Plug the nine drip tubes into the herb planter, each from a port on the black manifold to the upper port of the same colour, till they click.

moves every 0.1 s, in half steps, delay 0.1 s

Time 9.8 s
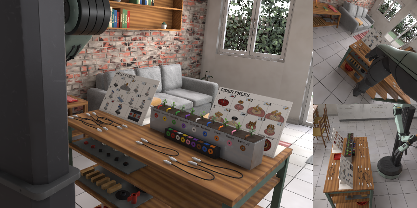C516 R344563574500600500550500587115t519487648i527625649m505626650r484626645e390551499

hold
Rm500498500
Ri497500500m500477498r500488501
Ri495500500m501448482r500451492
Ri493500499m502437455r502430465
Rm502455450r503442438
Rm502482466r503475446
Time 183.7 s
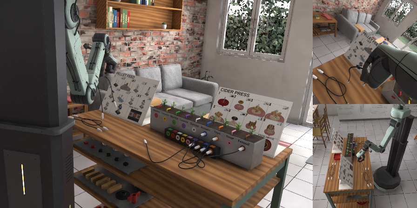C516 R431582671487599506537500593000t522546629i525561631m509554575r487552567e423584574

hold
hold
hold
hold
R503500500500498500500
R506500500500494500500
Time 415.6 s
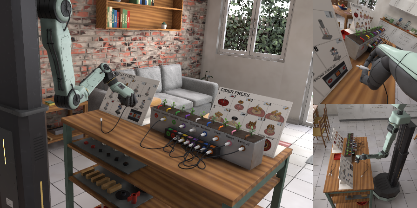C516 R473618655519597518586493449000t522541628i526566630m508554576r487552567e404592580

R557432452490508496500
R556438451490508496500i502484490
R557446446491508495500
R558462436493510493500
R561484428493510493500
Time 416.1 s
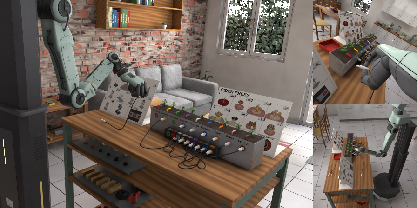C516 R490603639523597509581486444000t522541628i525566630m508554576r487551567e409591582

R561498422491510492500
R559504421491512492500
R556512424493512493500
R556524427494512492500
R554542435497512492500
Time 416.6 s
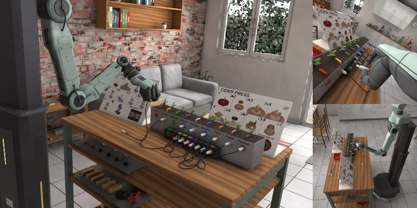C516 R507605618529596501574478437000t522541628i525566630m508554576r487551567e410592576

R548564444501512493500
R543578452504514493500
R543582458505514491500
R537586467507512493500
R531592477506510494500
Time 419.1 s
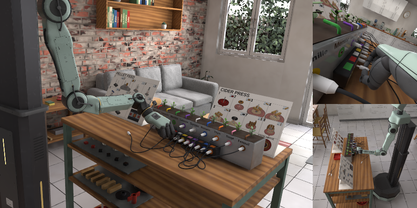C516 R528647602538592504564476427001t523541628i525567630m508554576r486552567e412592572

R506500506504494496500t501508496i501493496
R507500507
R507500507
hold
R503500503t502510496i502491495
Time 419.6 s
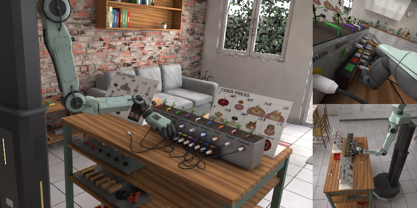C516 R529647604540591507566476428000t522541627i525567630m508554576r486552567e412592572

Rt502512495i502489494
Rt503514494i503487493
R504500504500502500500t503516492i503485491
R507498510500508500500t503518490i502483489
R513498518500514500500t502519490i500481488
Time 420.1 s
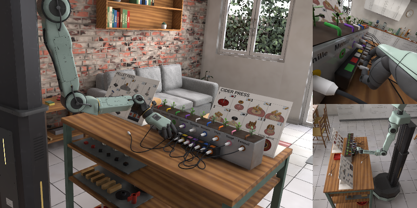C516 R530647604540591506564476427000t522542628i527567630m508554576r486552567e414592573

R515498519500516500500
R515498517500512500500
R514498514500506500500
R516498512
R511500508
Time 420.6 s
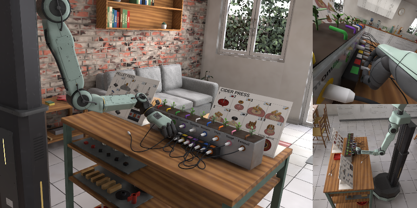C516 R531647606541591502557476421000t520542628i525567631m508554576r486552567e418590577

hold
R504500501500492500500
R498500496500486500500
R497500494500490500500
Rt503517491i503483490
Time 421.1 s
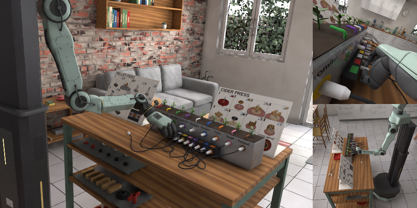C516 R531647606541591505562476425000t521542628i525566630m508554576r486552567e415591574

Rt502513494i502487493m500500499r500501499
Rt502510495i502490495
Rt501507496i501492496
Rt500503499i500497499m500500501r500499501
Rt499500500i499500500m500500501
Ri500501500
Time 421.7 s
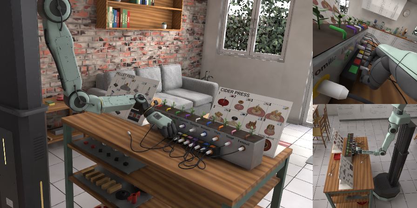C516 R531647605541591505562476425001t522541629i525567631m508554575r486552567e415591574

Rt500500499
Rt500499499i500501499
Rt500497499i500503499
Rt500493500i499509499m500499504r500499503
Rt501492501i499512500m500498508r501498507
Rt501496501i499511500m500498509r501497508
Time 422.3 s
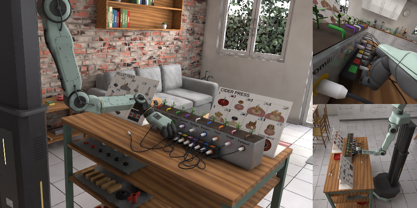C516 R531647605541591505562476425012t522533628i524576630m508553580r486550571e415591574

Rt500501500i499505500m500499508r500498507
Ri499502501m500500505r500500505
R500498500t500502500i499500501m500501503r500500503
R493486502i500499501m500501502r500500502
R484470502
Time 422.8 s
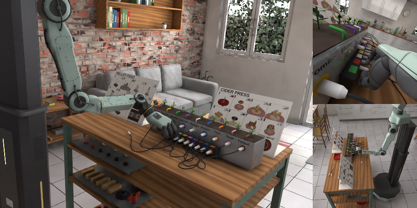C516 R530646605541591505562476425013t522535629i523580631m508553589r487548579e415592574

R473452502500494503500i500498500
R466440504502486504500
R461436507502474507500
R458436507503462511500
R453448508506456511500
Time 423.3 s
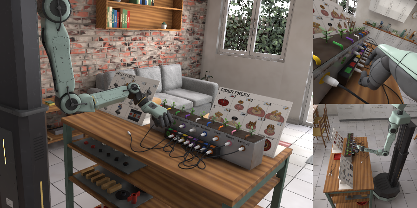C516 R520630607534593513577481438012t522535629i523579631m508553589r487548579e404593567

R448462511507452510500
R438478515507452510500
R428492520507452510500
R421504522509452511500
R418512524509452514500
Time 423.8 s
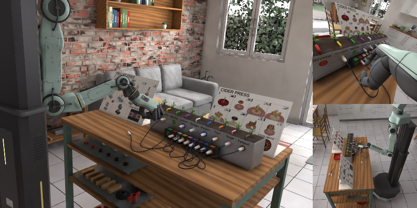C516 R501624612514594530597492478012t522535629i523579631m508553589r487548579e389593557

R421520524507454515500
R427528521505454518500
R435542518502456518500
R448554517499460516500
R462556514496468510500
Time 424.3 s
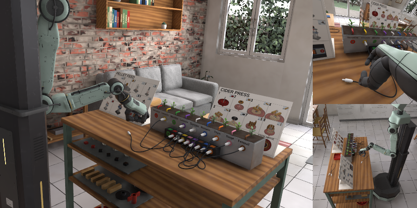C516 R481634618487594532598507520012t522535629i523579631m508553589r487548579e381592555

R475550509494478506500
R483538506497486503500
R490524504499492501500
R494512503
hold
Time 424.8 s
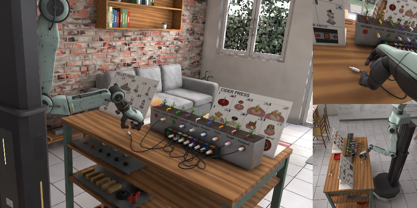C516 R476643619481594527594510532012t522535629i523579631m508553589r487548579e381592555

hold
R496512513496496496500
R489526529493492490500
R488538533493490490500
R489546529494492492500
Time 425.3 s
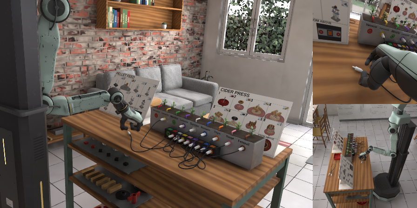C516 R474648624484596522593507536012t522535629i523579631m508553589r487548579e382592553

R495542517497496494500
R497530506
R500516500
hold
hold
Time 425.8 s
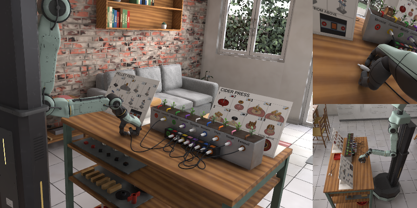C516 R474654626487597521592505538012t522535629i523578630m508553589r487548579e383592553

Ri500499501
Rt500503500i500496501
Rt500504500
Rt500504500i500496501
Ri500495500
Rt500502500
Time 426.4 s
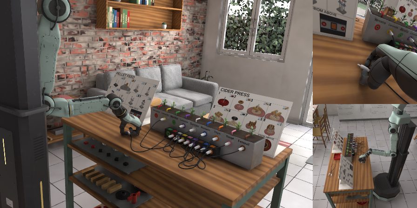C516 R474654626487597521592504538005t522539629i524573630m508553589r487548579e383592553

Ri501495500
Rt500503500i500496501
Rt500499500i500501500
Rt501506497i501495497m500499498r500500498
Rt502513493i503488493m500500496r500500496
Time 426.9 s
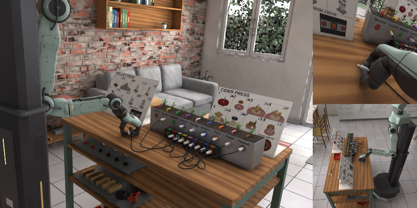C516 R474655626487597521592505538002t522541628i524569630m508553589r487548579e383592553

Rt502518490i503484490
R499502499t502516491i502485491m500500496r500500496
Rt503516493i501485493m500500496r500500497
Rt502511496i498489496m500500496r500500497
Rt502507498i498493498m500500496r500501497
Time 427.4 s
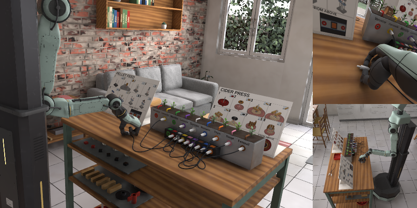C516 R474655626486597521592505538000t521542628i525567630m508553582r487548573e383592553

Rt503509496i502492496m500500496r500501497
R500500500t503513494i502489494r500501497
R500486500t503515493i502487493m500500497r500501497
R501466501500504500500t503514493i502488493m500501497
R507452504500518500500t503509496i502492496r500501498
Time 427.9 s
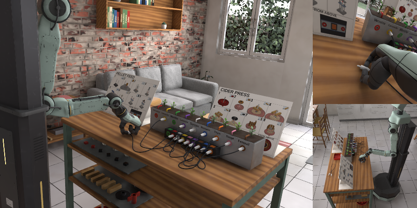C516 R474651626487597521593505537000t522542628i525568630m508553576r487550568e382592552

R513448510499532501500r500502499
R519448515497540500500t503511495i502491495
R523450516499546499500t502514493i502488493
R526456516499550499500t502515492i502486492
R530458518497550497500t503517491i503485491
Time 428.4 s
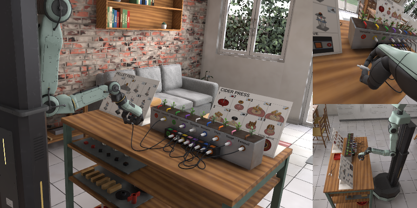C516 R479637630496597524600505498000t522542628i526567630m508554575r487552567e389593554

R534464519497550497500t504518491i503484490
R539472520496552499500i503484490
R543478522496552499500
R546478522496550499500
R547480520496550502500
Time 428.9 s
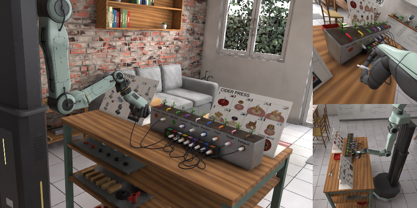C516 R491629635509598520587502450000t522543628i525567630m508554575r487552567e404593570

R547482520496550502500
R544490520496546499500
R540502519496538499500
R526518514497522500500
R513528510
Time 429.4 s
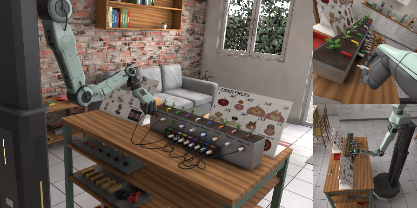C516 R502629640516598512562500422000t522543628i525567630m508554575r487552567e418588588

R506524506
R504512504
R503506503t503516492i503485491
Rt503512494i502489493m500501499r500500499
Rt502508497i501493496
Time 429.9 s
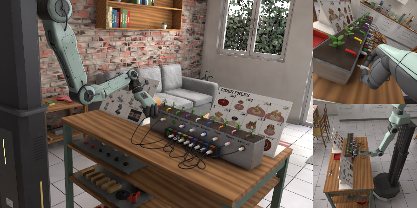C516 R503632641516598512562500422000t522542628i525567630m508554575r486552567e419588588

Rt502507497
R499500499
Rm500499501r500500501
hold
R504502501503496497500
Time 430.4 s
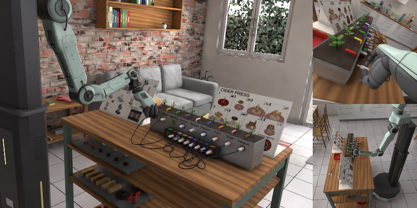C516 R503632641516598512562500422000t522542628i525568630m508554575r487552567e418588588

R507502501506492494500
R506502503506494494500
R507502504504496496500
R507502507
R507500507
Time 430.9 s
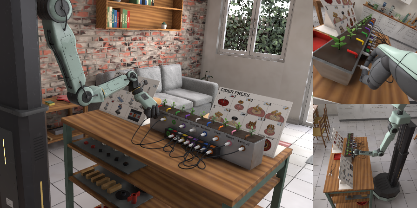C516 R505633642519597517566500425000t522542628i525568630m508554575r486552567e417589586

hold
Rt503509496i502492496
R501500501t503511495i502490494
Rt503512494i502488493
R503500503t503515493i502486492
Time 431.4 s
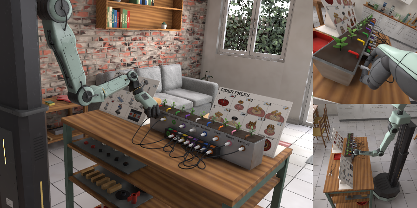C516 R506633643519597517566500425000t522542628i525568630m508554575r486552567e418589587

R507498507500506500500t503517492i503484491
R512498514500514500500t504518491i504484490
R515498517500516500500
R515498517500514500500
R513498515
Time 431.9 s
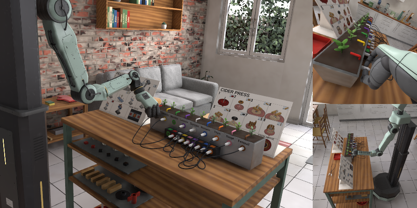C516 R507633644521597515558500418000t520543628i525568630m508554575r486552567e421586592

R513498512
R510500510
hold
R504500501500494500500
R497500494500486500500
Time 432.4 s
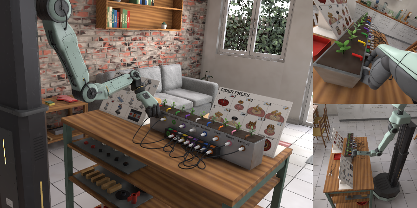C516 R507633645521597515559500419000t521543628i525568630m508554575r486552567e421586592

R497500494
R498500496501496501500
R498500496
hold
Rt504514493i503487492
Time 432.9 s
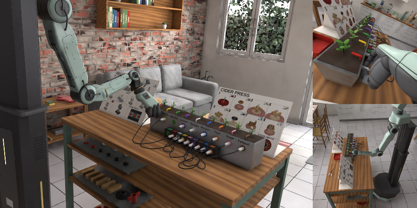C516 R507633645520597517563501422000t522543628i525568630m508554575r486552567e420587589

Rt501506498i501495498
Rt499500500i499500500
Rt499499500i498501500
hold
R499502499t500500499i500501499
Rt500498499i499503499
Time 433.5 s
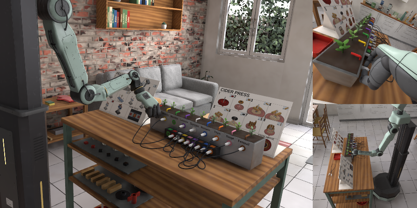C516 R507633644520597517563501422003t522540629i524569630m508554575r486552567e420587589

Rt500494500i499508500m500499503r500499503
Rt500491502i499509501m500498508r500499506
Rt500495501i499506501m500499510r500499506
Rt500500499r500499506
Rt500502499m499501506r500498505
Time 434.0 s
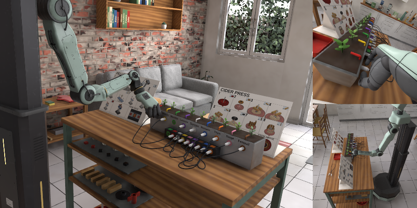C516 R507633644520597517563501422013t522533629i523579630m508552585r487550574e419588589

R500498500r500498505
R497484497
R493468496i500499500m500500501
R493450499499494499500r500500501
R497436506499486499500
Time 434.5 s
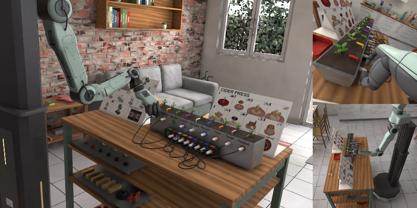C516 R506626644520597517564500423012t522534628i523578631m508553589r487548579e419588589

R510428524500474500500
R526428542500462500500
R538436556500454500500
R545444565501452499500
R547452570503452500500
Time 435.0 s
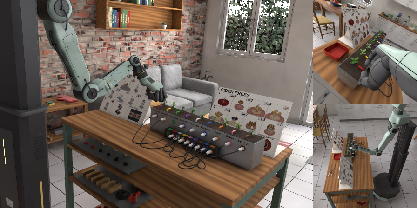C516 R513608656513597523587500451012t522534628i523578631m508552589r487548580e425585594

R547458570503450503500
R547464570504450504500
R547468573504452504500
R547470573504452504500
R545470571504452504500
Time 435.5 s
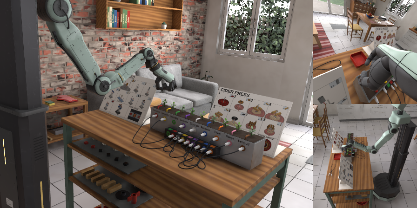C516 R525598676497596527600504497012t522534628i523578631m508552589r487548580e439575603

R544470573503452506500
R544468573502452504500
R541470567503456503500
R537474560503462503500
R531476554502466504500
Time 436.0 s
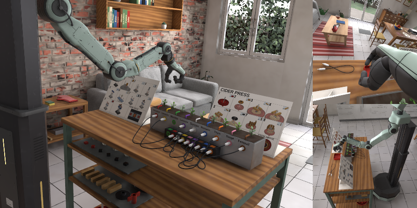C516 R536590695481596522592509539012t522534628i523578631m508552589r487548580e457557613

R528478546502470504500
R525482540503474503500
R522484538501476501500
R516486532501480501500
R513488527501484501500
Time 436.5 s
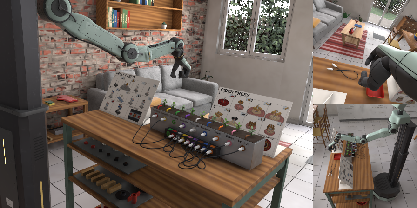C516 R542584706473595516578511561012t522534628i523578631m508552589r487548580e470535621

R507496515
hold
hold
R500500500
R500500500500500500500
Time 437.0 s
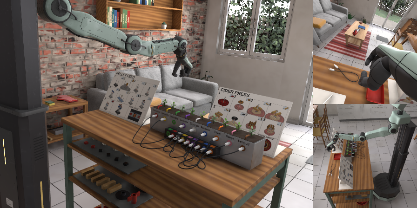C516 R543584708473595516576511564012t522534628i523578631m508552589r487548580e472529622

R500504500
R500514500e500514500
R500526500e500528500
R500534500e500538500
R500542500e500542500
R500550500e500542500
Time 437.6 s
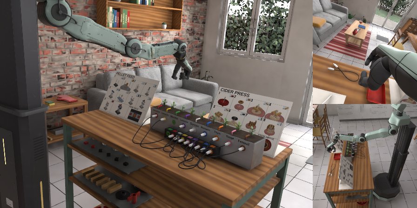C516 R543590708473595516576511564012t522534628i523578631m508552589r487548580e472536622

R500552500e500542500
R500548500e500544500
R499542501e500544500
R499542501e500544500
R500544500e500544500
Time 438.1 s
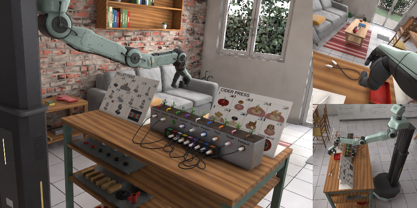C516 R543604708473595516576511564012t522534628i523578631m508552589r487548580e472548622

R499544499e500544500
R500538500e500542500
R500538500e500542500
R500540500e500542500
R500544500e500542500
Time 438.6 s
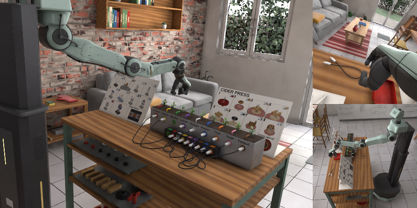C516 R543616708473595516576511564012t522534628i523578631m508552589r487548580e472560622

R500542500e500542500
R500542500e500544500
R500544500e500544500
R500542500e500544500
R500542500e500544500
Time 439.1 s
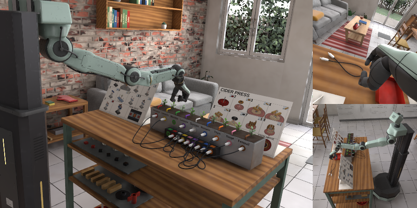C516 R543628708473595516576511564012t522534628i523578631m508552589r487548580e472572622

R500538500e500544500
R499530499e500544500
R499520499e500530500
R500510500e500512500
hold
